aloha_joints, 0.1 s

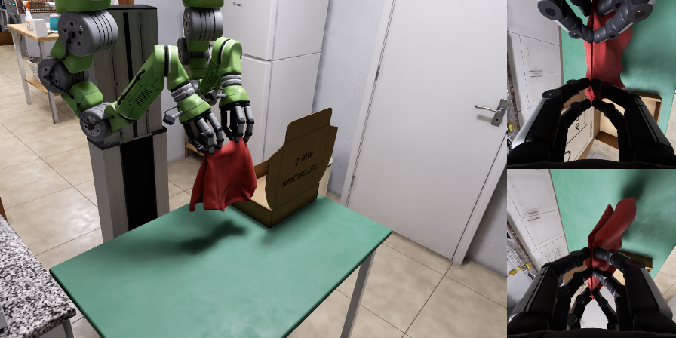R joints -23 -40 71 109 129 137 -32, 419 -53 299, 49 22 -84, -86 0 -50, 2, tips 19 -7 146, 18 11 146, -18 6 148, -18 -4 147. L joints -23 -46 78 104 49 -131 67, 419 50 298, 48 -22 -85, -87 0 -50, 0, tips 18 7 147, 18 -9 148, -18 -6 147, -18 10 146. Torso joints 830. Base. Camera 1109 -681 747, -57 67 -48, 73 68 7
[-0.400, -0.811, 1.367, 1.821, 0.847, -2.285, 1.176, 0.00, 0.018, 0.007, 0.147, 0.018, -0.009, 0.148, -0.018, -0.006, 0.147, -0.018, 0.010, 0.146, -0.397, -0.705, 1.241, 1.903, 2.258, 2.385, -0.554, 0.02, 0.019, -0.007, 0.146, 0.018, 0.011, 0.146, -0.018, 0.006, 0.148, -0.018, -0.004, 0.147, 0.830, 0.000, 0.000, 0.000]

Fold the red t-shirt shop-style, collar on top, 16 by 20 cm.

[-0.396, -0.813, 1.366, 1.824, 0.849, -2.285, 1.174, 0.00, 0.019, -0.011, 0.137, 0.018, 0.019, 0.133, -0.018, 0.019, 0.132, -0.018, -0.013, 0.134, -0.402, -0.705, 1.242, 1.902, 2.254, 2.385, -0.552, 0.00, 0.018, 0.010, 0.138, 0.018, -0.011, 0.135, -0.018, -0.021, 0.133, -0.018, 0.022, 0.132, 0.830, 0.009, -0.052, 0.000]
